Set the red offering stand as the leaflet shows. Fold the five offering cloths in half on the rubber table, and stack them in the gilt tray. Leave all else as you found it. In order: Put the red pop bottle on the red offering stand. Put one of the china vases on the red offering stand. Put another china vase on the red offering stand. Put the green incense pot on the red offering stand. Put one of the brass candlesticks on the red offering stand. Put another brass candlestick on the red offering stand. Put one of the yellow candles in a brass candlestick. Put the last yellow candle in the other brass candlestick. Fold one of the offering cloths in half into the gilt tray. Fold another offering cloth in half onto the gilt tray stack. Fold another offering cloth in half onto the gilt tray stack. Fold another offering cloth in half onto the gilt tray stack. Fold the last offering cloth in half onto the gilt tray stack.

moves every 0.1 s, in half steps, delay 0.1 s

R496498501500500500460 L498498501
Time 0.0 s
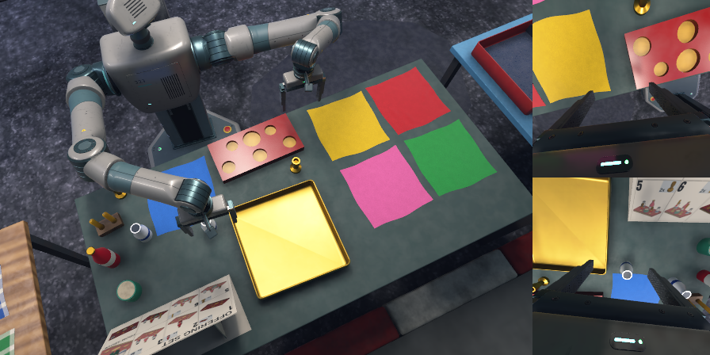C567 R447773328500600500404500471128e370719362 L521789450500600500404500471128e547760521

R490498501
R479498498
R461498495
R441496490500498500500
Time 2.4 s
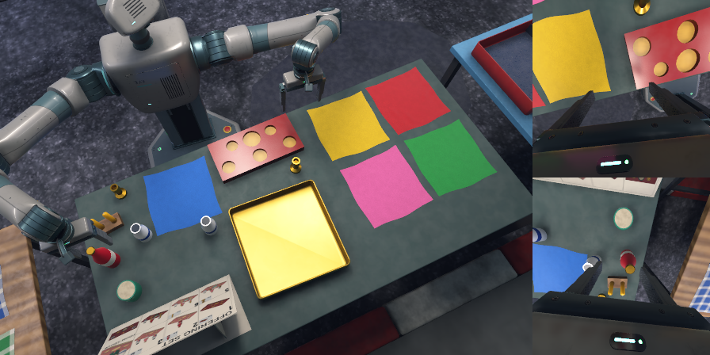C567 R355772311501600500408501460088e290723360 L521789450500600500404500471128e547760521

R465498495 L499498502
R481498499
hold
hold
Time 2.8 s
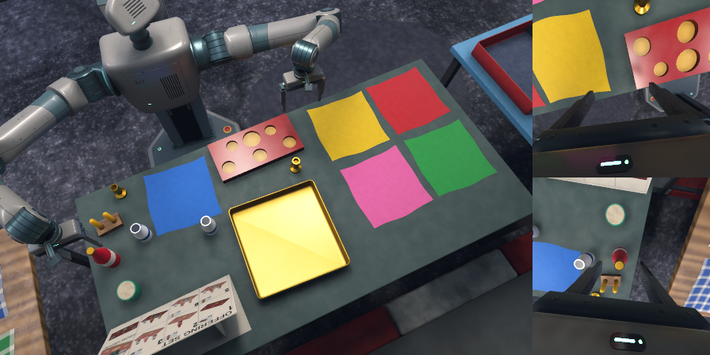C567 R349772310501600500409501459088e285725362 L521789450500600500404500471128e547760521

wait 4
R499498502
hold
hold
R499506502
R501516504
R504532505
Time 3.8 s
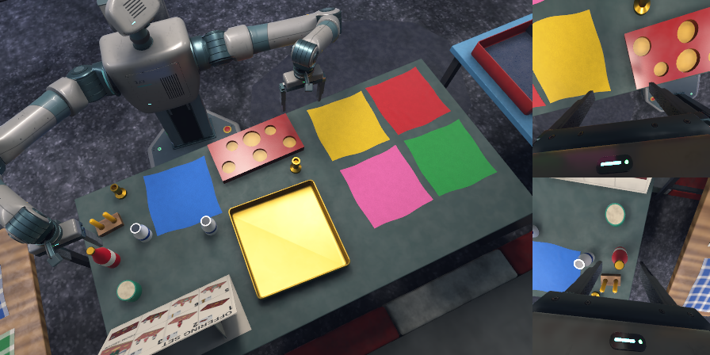C567 R350772310500600500409500459088e285725362 L521789450500600500404500471128e547760521

R504544505e497512497
R504560505
R501570504500500500500
R501578502
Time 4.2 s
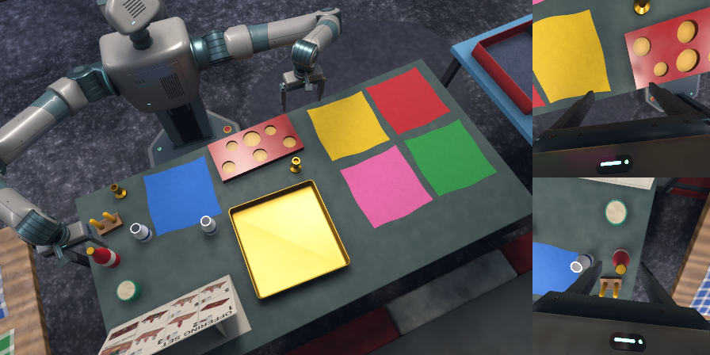C567 R351780310500600500409500460088e284727362 L521789450500600500404500471128e547760521

R499578502
R499578502
R499578502
R498570501500500500500
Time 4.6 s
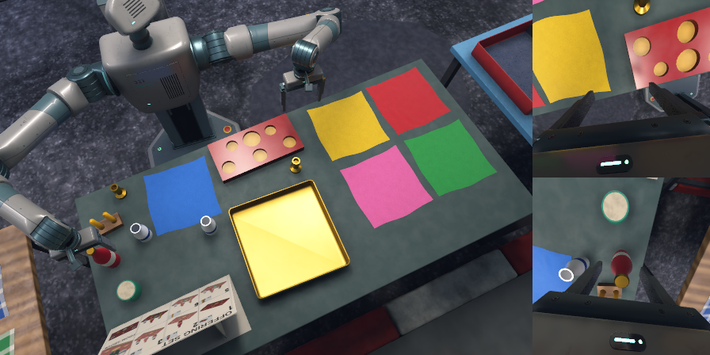C567 R351794311500600500409500459088e282733361 L521789450500600500404500471128e547760521

R498562501
R498546501
R499530502
R497516503
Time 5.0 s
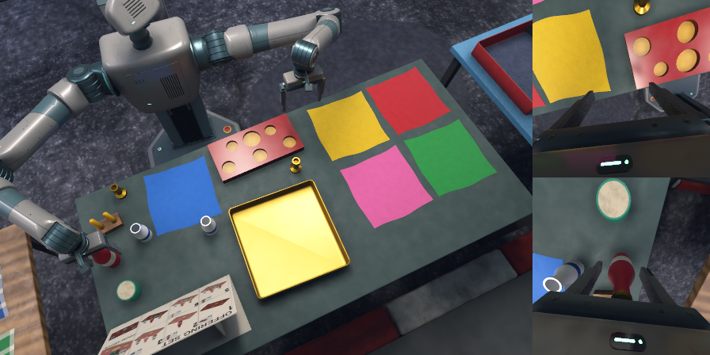C567 R351805310500600500409500459088e282739360 L521789450500600500404500471128e547760521

hold
hold
hold
R500498500500500500494
hold
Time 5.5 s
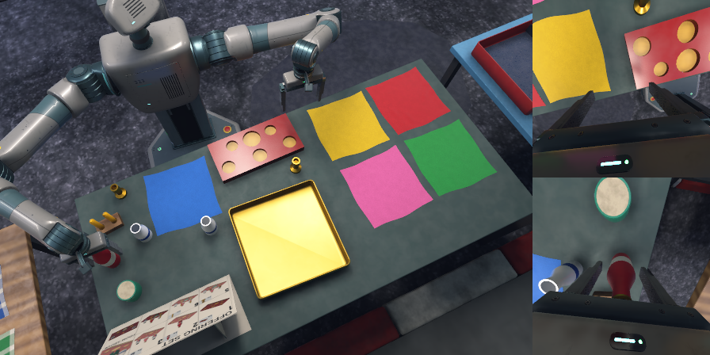C567 R350806311500600500409500459088e281740360 L521789450500600500404500471128e547760521

R501498502500500500494
R499498502
R499498502500500500494
hold
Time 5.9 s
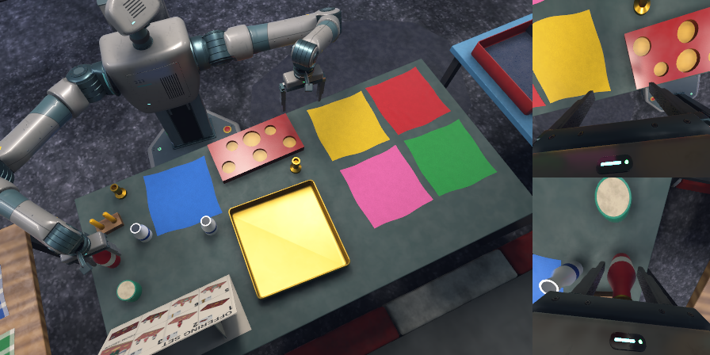C567 R351806311500600500409500459076e282740360 L521789450500600500404500471128e547760521

R498498501500500500494
hold
R498498501500500500494
hold
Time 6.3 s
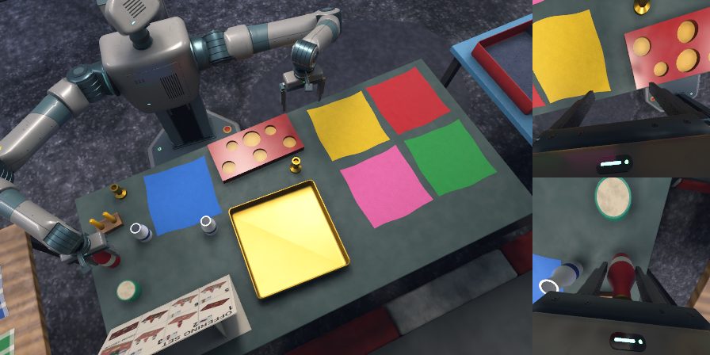C567 R351806311500600500409500459064e282740360 L521789450500600500404500471128e547760521

R499498502500500500494
hold
R499498502500500500494
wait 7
R499486502
R499472502
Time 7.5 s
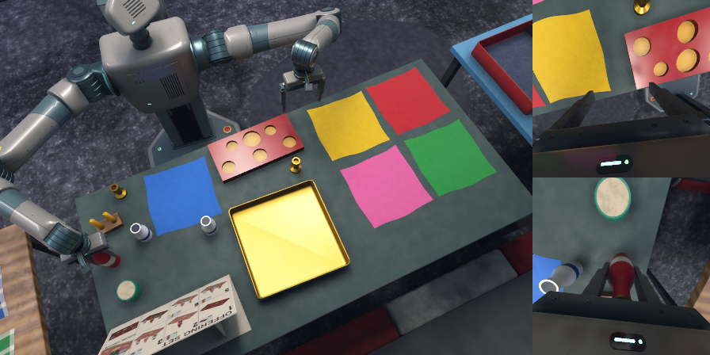C567 R351806311500600500409500459053e282740360 L521789450500600500404500471128e547760521

R500448500e507472502
R500426500
R499402502
R501388504
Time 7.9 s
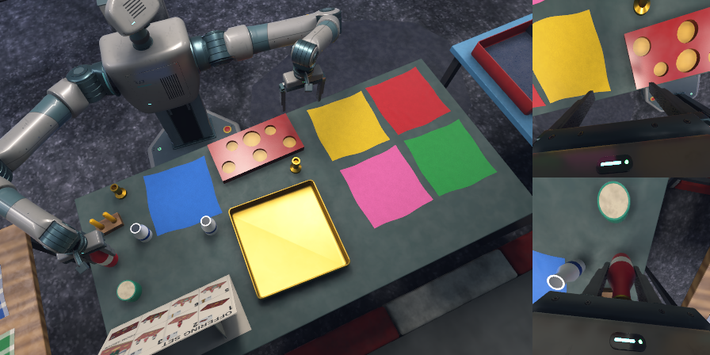C567 R351800310500600501409500459053e282737360 L520789450500600500404500471128e547760521

R514384513
R530394525
R554418543e536456496
R571446559e538460495
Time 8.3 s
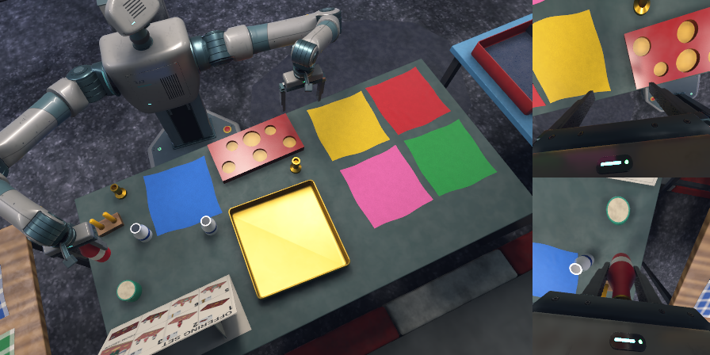C567 R353781312500600500409500459053e285728361 L520789450500600500404500471128e547760521

R585472569e543468492
R590488572
R592494573
R592496573
